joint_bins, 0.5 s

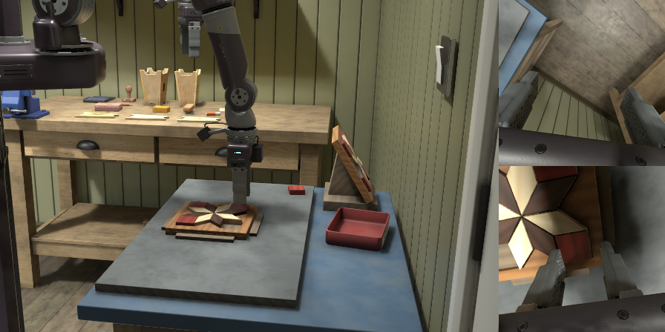R joints 24 44 52 67 1 16 3, 407 -340 69, 1 0 -100, 46 89 0, 42. L joints -9 20 6 117 0 38 9, 404 136 343, 0 1 -100, 0 100 1, 94. Torso joints 859. Base. Camera 14 -1547 488, 31 91 -27, 95 -32 1

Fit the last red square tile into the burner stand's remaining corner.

85 171 86 81 128 174 154 127 128 128 128 128 128 128 128 255 128 128 128 128
